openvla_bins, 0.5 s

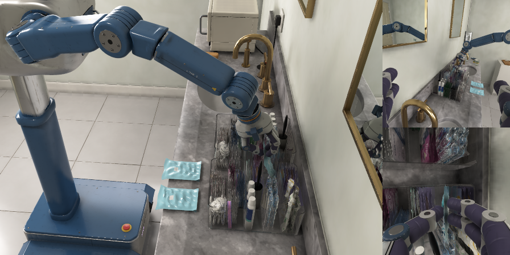R 203 63 1010, 38 63 68, 93 -25 -28, 3, tips 0 -11 146, 12 9 146, -12 8 145. L 128 -579 1418, 24 65 -72, -97 13 -21, 126, tips 0 75 145, 12 -74 147, -12 -74 147. Camera 845, 0 -79 -62

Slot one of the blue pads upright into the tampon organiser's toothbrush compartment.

137 156 150 129 139 120 0 128 128 128 128 128 128 128 128 128 128 128 128 128 128 128 255 128 128 128 128 128 128 128 128 128
